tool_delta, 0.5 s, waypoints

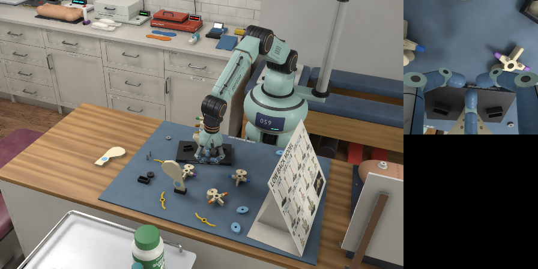R 56 960 1208, -5 100 3, -91 -5 41, 17, tips 0 -17 132, 14 8 133, -14 8 133. Base. Camera 1054, 2 57 82, 100 -3 0

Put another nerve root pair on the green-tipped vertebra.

R500502500500500500499t500500500i500500500m500500500 B502446500
